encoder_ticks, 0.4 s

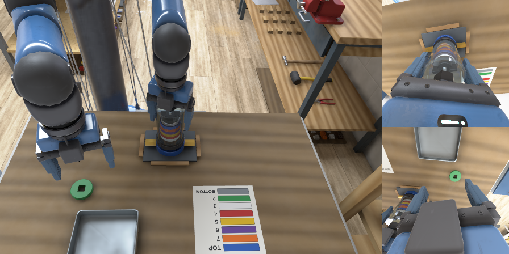R joints 12 30 73 0 -103 8, 599 -323 174, 0 0 -100, -34 -94 0, 94. L joints -32 38 52 0 -89 -23, 562 -85 130, 0 -1 -100, 81 58 -1, 82. Torso joints 845. Base. Camera 950 -356 653, -49 43 -76, 61 79 6
2182,2385,2883,2050,877,2143,94,1686,2475,2637,2052,1033,1791,82,845,0,0,2048

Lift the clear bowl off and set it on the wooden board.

2182,2385,2884,2049,877,2143,94,1685,2474,2640,2052,1030,1742,62,845,0,0,2048
